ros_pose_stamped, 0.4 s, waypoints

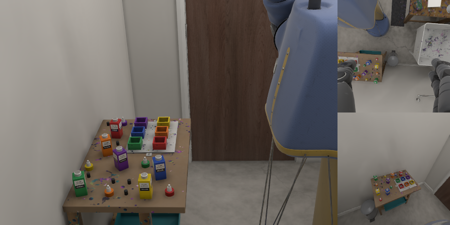R 280 391 818, 0 0 -100, 0 100 0, 152, tips 0 -92 177, 15 90 178, -15 90 178. Base. Camera 412 1325 946, 9 -88 -46, -100 -7 -6
pose: {position: {x: 0.2802, y: 0.3909, z: 0.8184}, orientation: {x: 0.000, y: -1.000, z: 0.000, w: 0.001}}
gripper: {position: 0.1523}
thumb: {thumb_x: 0.0000, thumb_y: -0.0918, thumb_z: 0.1767}
index: {index_x: 0.0152, index_y: 0.0902, index_z: 0.1782}
middle: {middle_x: -0.0152, middle_y: 0.0902, middle_z: 0.1782}
base: {forward: 0.0000, left: 0.0000, turn_left: 0.000}

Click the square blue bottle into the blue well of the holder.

pose: {position: {x: 0.2791, y: 0.3799, z: 0.8043}, orientation: {x: -0.208, y: -0.974, z: 0.022, w: 0.084}}
thumb: {thumb_x: 0.0000, thumb_y: -0.0917, thumb_z: 0.1767}
index: {index_x: 0.0152, index_y: 0.0901, index_z: 0.1782}
middle: {middle_x: -0.0152, middle_y: 0.0901, middle_z: 0.1782}
